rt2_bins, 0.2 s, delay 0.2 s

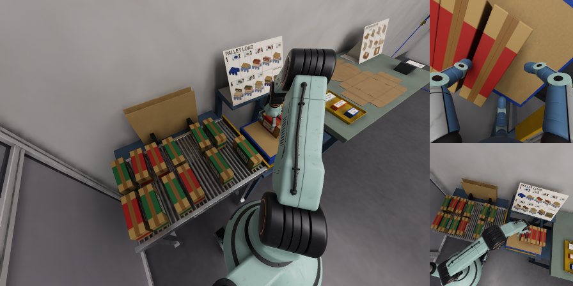R 407 -460 63, 1 -19 -98, 0 98 -19, 97, tips 0 -64 146, 46 27 147, -45 27 146. Base. Head -31 55. Camera 31 173 748, 49 -30 -82, -52 -85 0

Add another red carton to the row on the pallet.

0 125 147 138 130 128 128 87 128 129 128 128 128 128 128 128 128 128 128 128 128 128
